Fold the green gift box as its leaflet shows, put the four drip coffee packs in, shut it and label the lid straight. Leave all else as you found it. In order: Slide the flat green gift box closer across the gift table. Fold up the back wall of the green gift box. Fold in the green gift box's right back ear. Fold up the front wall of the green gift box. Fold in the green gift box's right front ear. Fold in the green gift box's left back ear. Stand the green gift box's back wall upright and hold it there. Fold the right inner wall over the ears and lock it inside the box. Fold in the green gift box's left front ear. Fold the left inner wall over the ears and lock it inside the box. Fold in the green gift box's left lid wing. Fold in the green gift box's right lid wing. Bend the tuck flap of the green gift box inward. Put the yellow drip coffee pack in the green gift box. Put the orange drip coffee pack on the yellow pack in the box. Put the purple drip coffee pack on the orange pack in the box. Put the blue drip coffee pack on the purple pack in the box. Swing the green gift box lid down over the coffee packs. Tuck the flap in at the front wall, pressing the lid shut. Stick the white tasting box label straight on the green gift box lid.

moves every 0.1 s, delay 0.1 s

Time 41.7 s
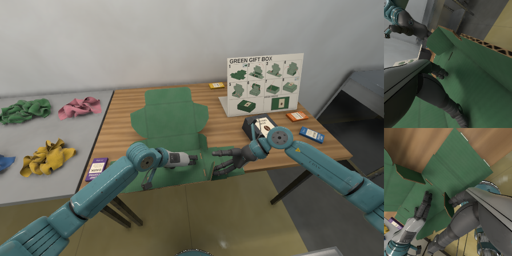C547 R519619321403510480510600502096t515488623i520606624m504607625e607591271 L490642331499592540401505485096t515516619i521396625m504394625e419601258 E492547

R466503496500488499500
R470507491500489500500i501500500
R481507491500492500500i499501500m501499501
R492504496
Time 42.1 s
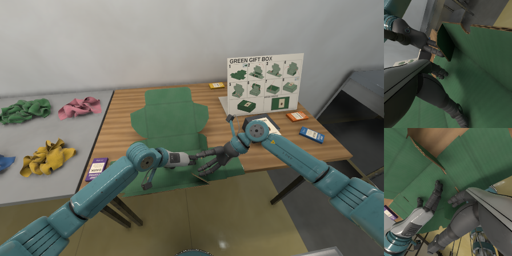C547 R507621318407510465510599504096t515488623i522606624m504607625e598593278 L490642331499592540401505485096t515516619i521396625m504394625e419601258 E492547

hold
hold
R511498504500505500500
R526494510500511500500
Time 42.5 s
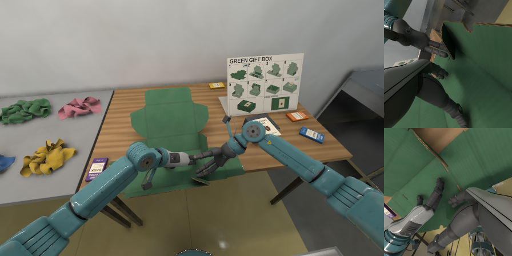C547 R509621318406511466510599504096t515488623i521606624m505606626e599593277 L490642331499592540401505485096t515516619i521396625m504394625e420601258 E492547

R538493509501515501500e531492476
R542493502502515502500m499501499e536489468
R544493495504515503500e540484461
R543491492506514503500
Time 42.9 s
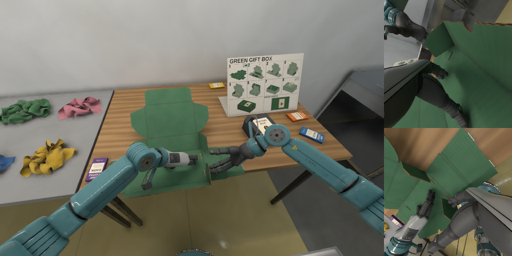C547 R523618320402510485509599504096t515488623i521606624m504606625e609590269 L490642331499592540401505485096t515516619i521396625m504394625e419601258 E492547

R530493493505510503500
R513497497
hold
R500500501
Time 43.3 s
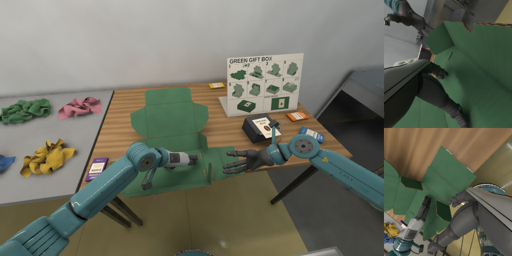C547 R533616318400507497507599509096t515488623i521606624m504607625e621583257 L490642331499592540401505485096t515516619i521396625m504394625e419601258 E492547

hold
R502494502500501501500 L496507498
R507472507499503505500 L496495498
R508453512497506511500 L494482499498500505500t500498502
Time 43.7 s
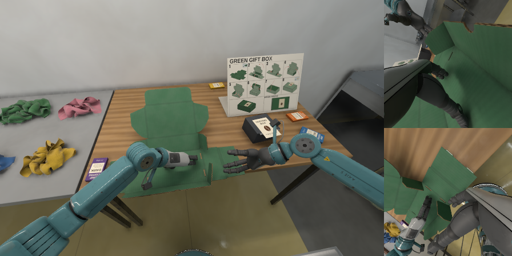C547 R534611319400504499504600508096t515488623i521606624m504607625e622581257 L490641330497592539401503485096t516516619i523401626m504394625e419601258 E492547

R497447517495510518500 L490471500496498503500t500497503i502510502
R484450521493514524500 L485468499494496500500t500497503i498493499
R480452523492515527500 L474473497490493498500i497486497
R482455524491515528500 L466478497488491496500i497487497
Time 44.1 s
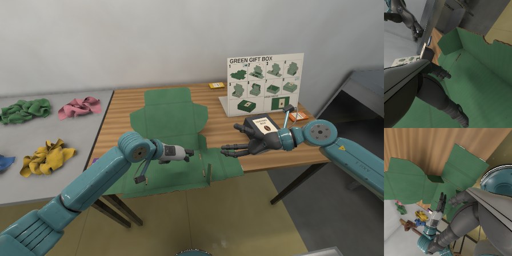C547 R531591327403479514479598502096t515488623i521606624m504607625e622582257 L485631330495594533402501481096t516513622i524405627m504394625e416598260 E492547

R487457524490515528500 L463481497486490496500i498492498
R491458524488515527500 L463483496486490496500
R496460524487514526500 L463483496486489496500
R499463524486513526500 L463483496486489495500
